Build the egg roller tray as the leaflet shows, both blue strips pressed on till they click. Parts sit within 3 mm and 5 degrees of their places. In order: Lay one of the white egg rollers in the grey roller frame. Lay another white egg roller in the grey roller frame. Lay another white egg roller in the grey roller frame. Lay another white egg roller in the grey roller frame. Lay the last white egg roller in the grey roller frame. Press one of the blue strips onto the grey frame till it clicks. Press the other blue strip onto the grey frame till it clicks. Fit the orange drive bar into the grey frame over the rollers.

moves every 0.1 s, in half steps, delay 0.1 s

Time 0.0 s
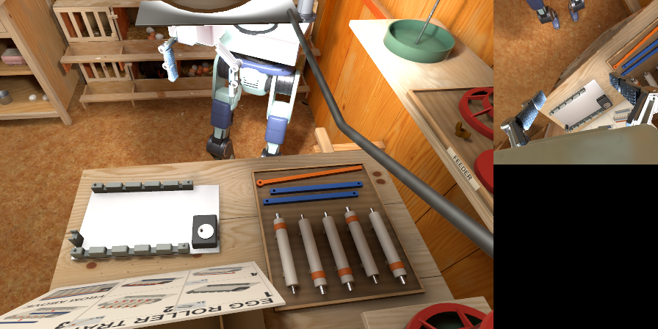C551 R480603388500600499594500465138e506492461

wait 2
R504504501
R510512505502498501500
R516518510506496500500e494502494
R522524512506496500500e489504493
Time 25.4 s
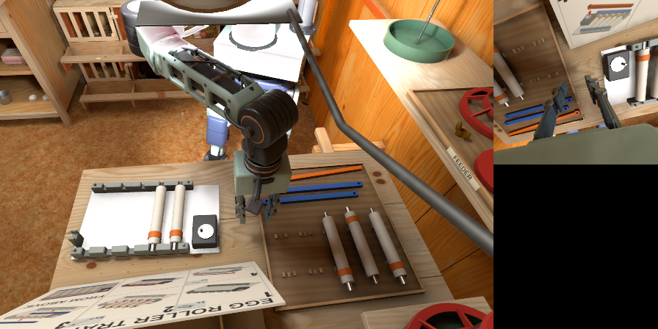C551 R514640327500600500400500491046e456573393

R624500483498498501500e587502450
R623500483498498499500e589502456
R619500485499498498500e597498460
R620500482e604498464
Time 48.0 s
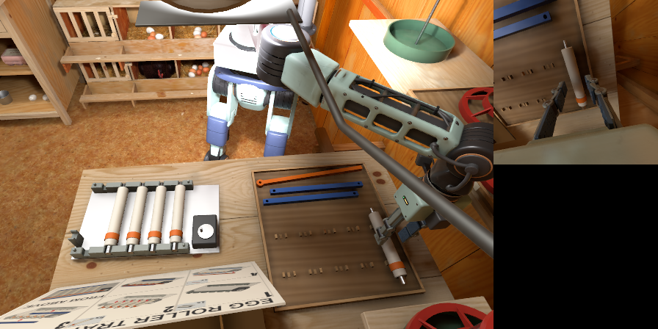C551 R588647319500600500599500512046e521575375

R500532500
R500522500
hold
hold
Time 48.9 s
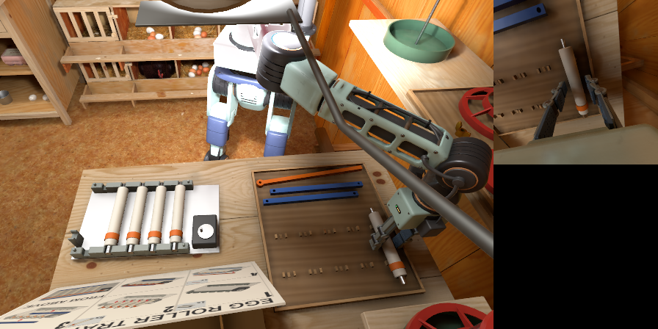C551 R588654319500600499599500512044e521578375

hold
hold
hold
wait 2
R500486500
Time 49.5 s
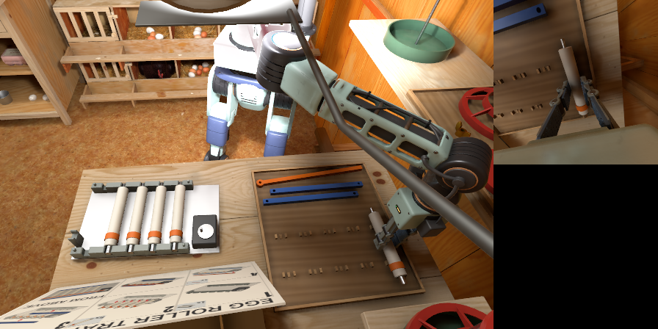C551 R588654319500600500599500512024e521578375

R498468499
R490448501e485478500
R476438503e470476499
R446448508
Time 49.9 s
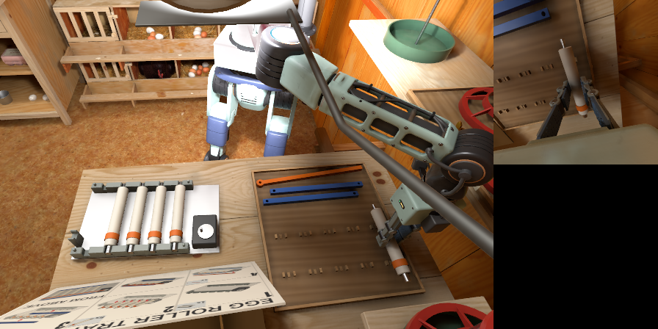C551 R588648319500600499599500512024e520575375

R416468513
R391488519502502499500e387488505
R379496522e379500514
R375500524e380500524
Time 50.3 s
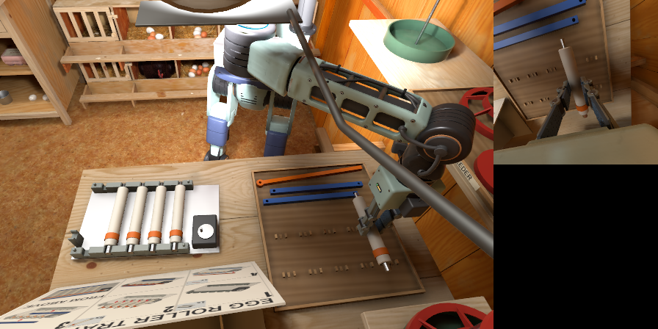C551 R571640321500600499599500512024e501570375

R373500522e383498534
R374500520502502499500e393494539
R374500520e402494543
R376500517e412498546
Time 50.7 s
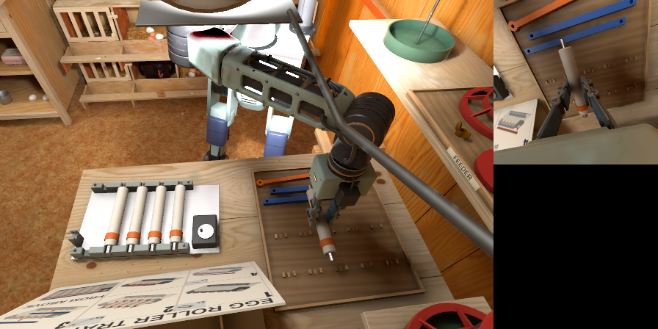C551 R543640326501600499599500511024e475569382

R374500518e415500551
R375500515e421498556
R372500514501502502500e426502558
R374500511e437502555
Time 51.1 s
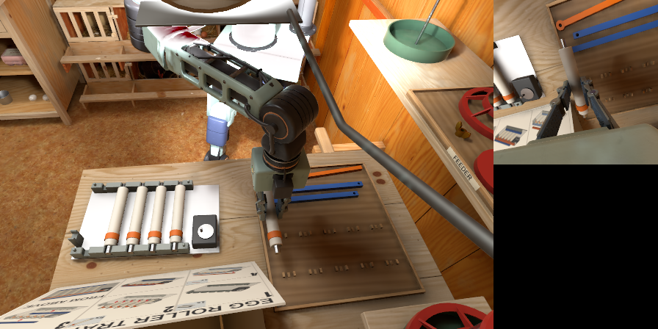C551 R516640329501600499599499510024e455569394

R371500510e444500555
R375500509e451500553
R375500507e456498553
R372500506501502502500e461504550
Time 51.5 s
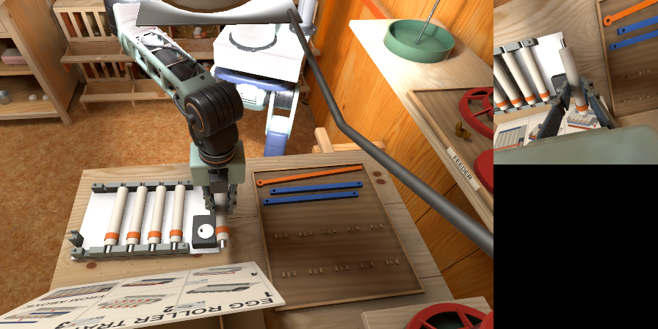C551 R489640332500600500600500510024e442570407

R374500505e468502545
R375502503e474502539
R373500501501502502500e480502536
R373500501e485502526
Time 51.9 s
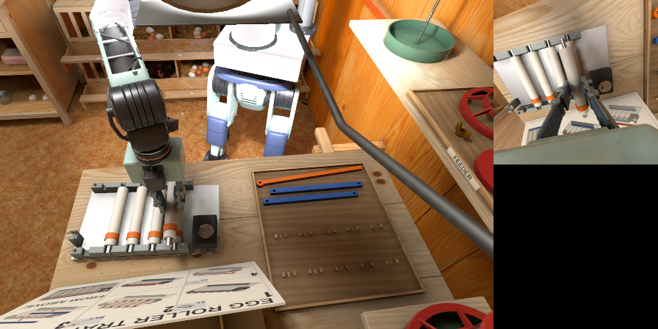C551 R461640333500600500600500509024e434570417

R373500501e489502520
R377502502499502502500e493502511
R384504502e497504503
R406512502499502502500e499510498
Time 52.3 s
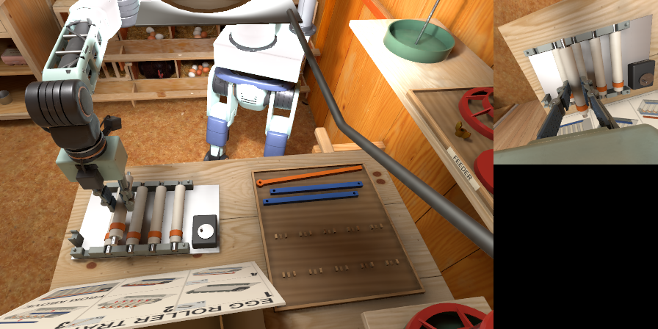C551 R433640333501600500600499507024e432571421

R429522501501502502500e504514493
R462528499
R489526497
R499514498
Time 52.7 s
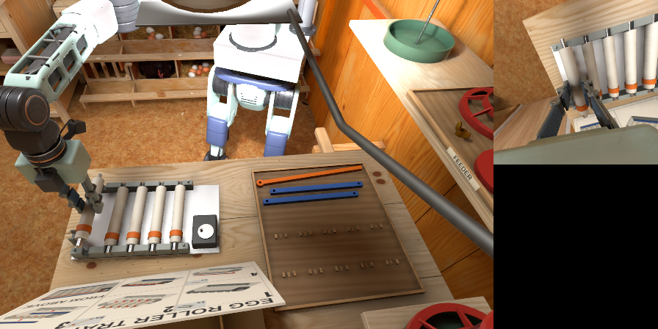C551 R417645333501600500600499506024e432574419

hold
hold
hold
hold
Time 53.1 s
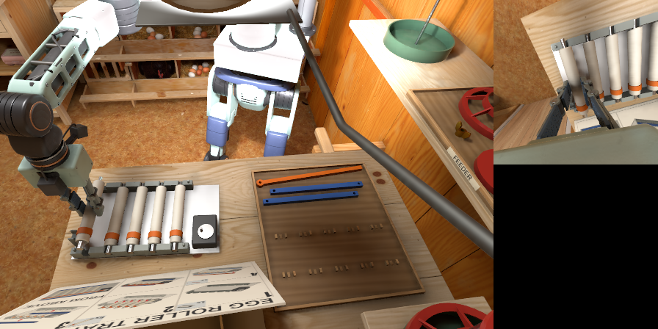C551 R417646333500600500600500506024e432575419

R502510501
R502520501
R502528499
R502528499
R500526500
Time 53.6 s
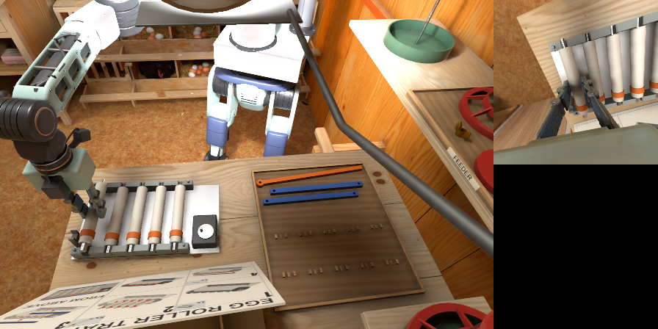C551 R417650333500600500600500506024e432576419

R500520500
hold
hold
hold
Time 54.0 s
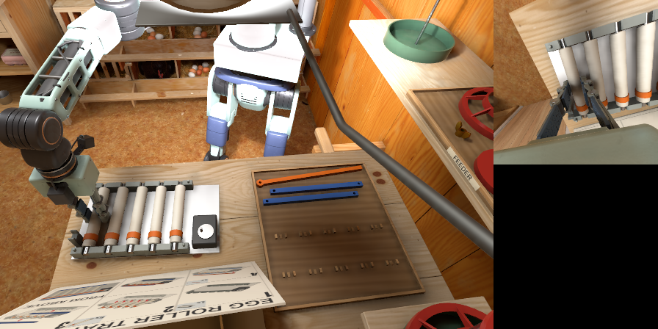C551 R417654333500600500600500506025e432578419

R500502500500500500511
hold
hold
hold
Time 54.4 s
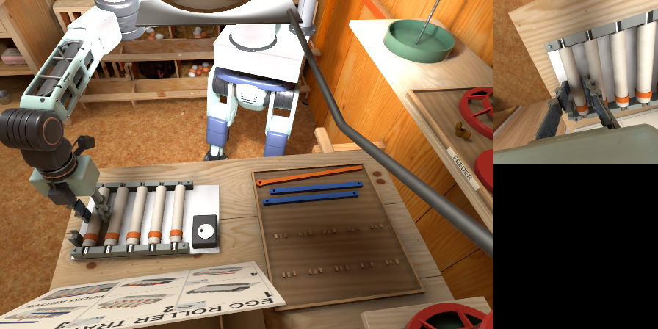C551 R417655333500600500600500506036e432578419

R500492500
R500480500e497496503
R502462501e498486507
R505446503500498500500e497478505
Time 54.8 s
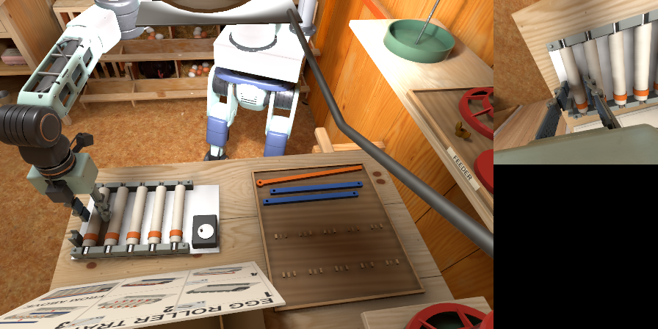C551 R417652333500600500600500506036e432578420

R520440502500494500484
R544452507500486500500
R571472512500478500500
R591486516499472498500e491490517
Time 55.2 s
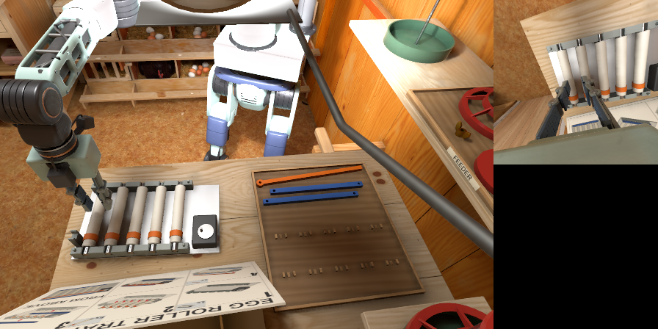C551 R424641334499600499599501514025e431572422

R601496517501468498500e495500510
R604500518502464499500e497502505
R602500519502462499500
R600500518501464498500e503500495
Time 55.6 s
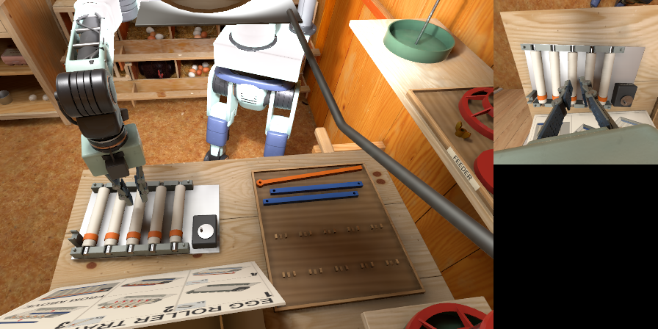C551 R446640338499600500592501538020e430570425

R600500518501464498500e504502493
R601500517499462498500e508500485
R600500518499462498500e511500480
R600500518501460498500e513502475
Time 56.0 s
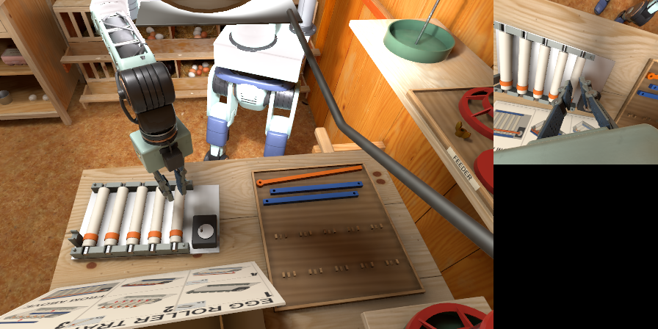C551 R468640342499600499578501562020e431570423

R599500516502460499500e516504470
R597500516502462499500e519502467
R600500518501462498500e522502464
R600500518499462498500e528498460
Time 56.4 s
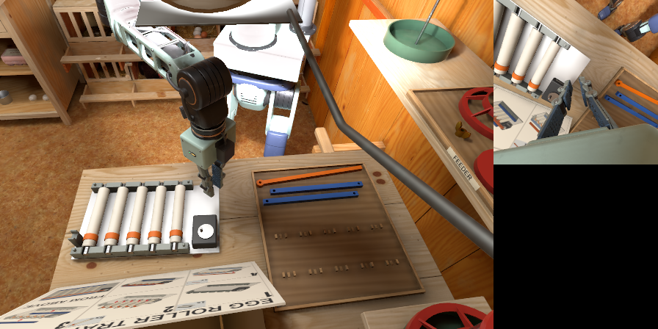C551 R489640346499600500557501582020e434570417

R598500518500462500500e531500457
R598500518500462500500e536504453
R599500516501464498500e540502452
R601500517501464498500e544502451
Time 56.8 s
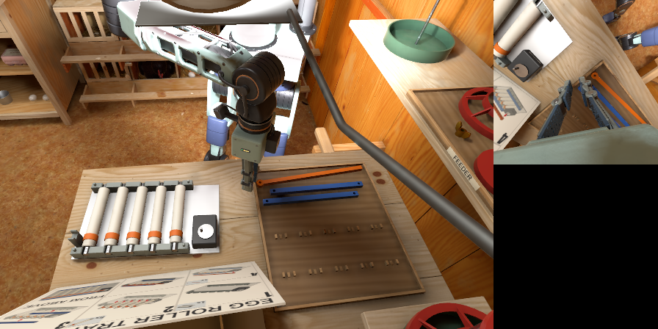C551 R511640350499600499531501595020e441570407

R600500520500464500500e551500449
R602500519500464500500e559500446
R600502518500466500500e558500451
R593508516499470498500e561506454
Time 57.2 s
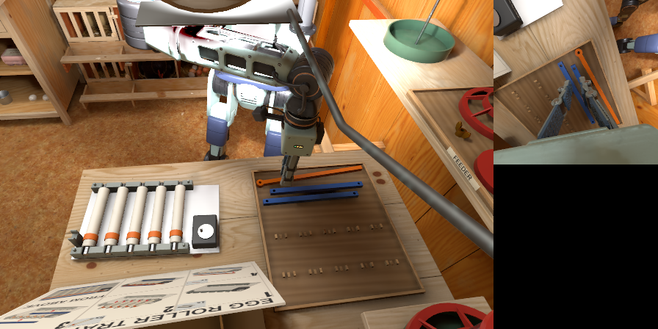C551 R533640354499600500504500600020e453570396

R576520514501476498500e552516463
R554536511501484498500
R529542506499492498500
R511534501
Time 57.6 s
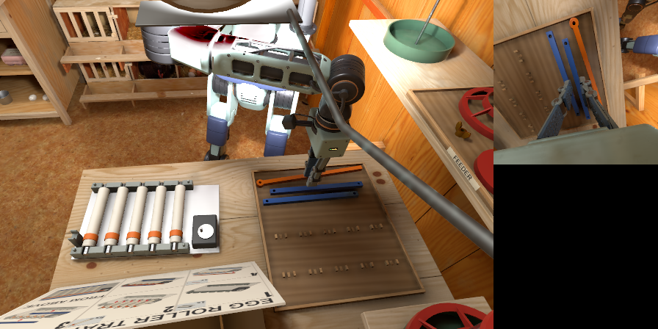C551 R547645357500600500489500599020e464572387

R502520501
hold
hold
hold
